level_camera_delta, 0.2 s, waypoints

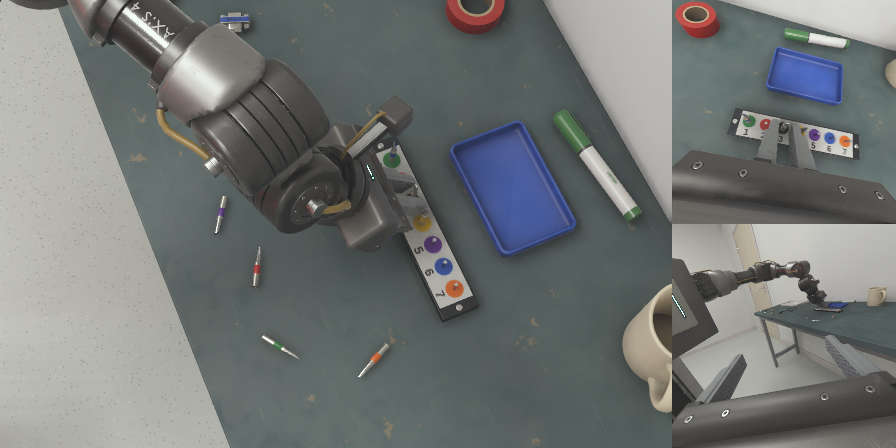R -264 865 -193, 17 7 98, 98 -2 -17, 110. L 104 976 406, 57 78 25, 40 0 -92, 16. Camera 1012, 3 93 36, 100 -3 0

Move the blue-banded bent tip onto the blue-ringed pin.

R500500500 L488483496500500500500
